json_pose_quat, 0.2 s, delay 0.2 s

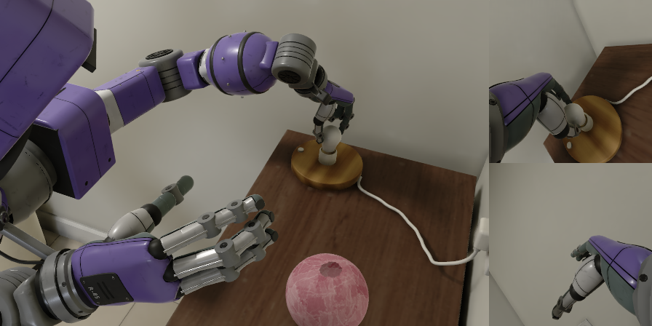R 465 15 401, 39 91 16, 82 -42 39, 96, tips 15 -12 123, 21 106 124, 4 106 125, -13 107 122. L 452 573 93, 0 0 -100, -52 -85 0, 25, tips 13 -18 124, 16 -72 125, 6 -44 68, -10 -42 61. Camera 624 -293 730, -30 71 -64, 92 39 1
{"right": {"position": [0.465, 0.015, 0.401], "rotation": [0.280, -0.460, -0.459, -0.707], "gripper": 0.096, "thumb": [0.015, -0.012, 0.123], "index": [0.021, 0.106, 0.124], "middle": [0.004, 0.106, 0.125], "ring": [-0.013, 0.107, 0.122]}, "left": {"position": [0.452, 0.573, 0.093], "rotation": [0.000, 0.962, -0.272, -0.002], "gripper": 0.025, "thumb": [0.013, -0.018, 0.124], "index": [0.016, -0.072, 0.125], "middle": [0.006, -0.044, 0.068], "ring": [-0.010, -0.042, 0.061]}}

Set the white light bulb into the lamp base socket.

{"right": {"position": [0.465, 0.016, 0.401]}, "left": {"gripper": 0.007, "thumb": [0.004, -0.033, 0.122], "index": [0.025, -0.058, 0.122]}}
